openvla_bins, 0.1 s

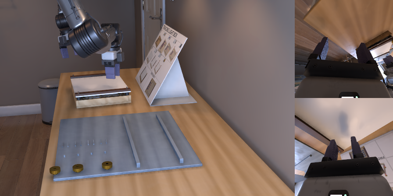R -142 -98 1639, 3 95 32, 30 -31 90, 38. L -387 -223 2027, 20 98 6, 80 -12 -59, 80. Base. Camera 521, -3 -95 -31

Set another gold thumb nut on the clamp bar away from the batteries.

129 134 110 128 134 130 104 142 131 117 132 127 130 205 128 128 128
